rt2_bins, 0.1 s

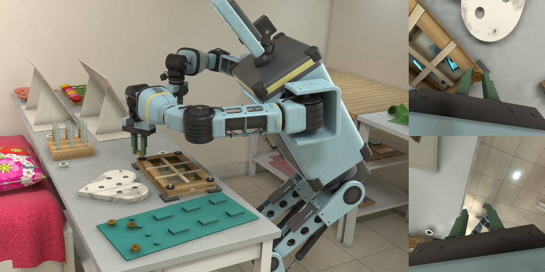R 387 -374 107, -1 0 -100, -71 -71 1, 40. L 573 -30 69, 0 0 -100, 79 -62 0, 24. Base. Camera 708 1622 727, -21 -92 -34, -98 21 3

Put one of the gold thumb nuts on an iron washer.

0 128 128 128 128 128 128 163 127 126 128 128 128 128 255 128 128 128
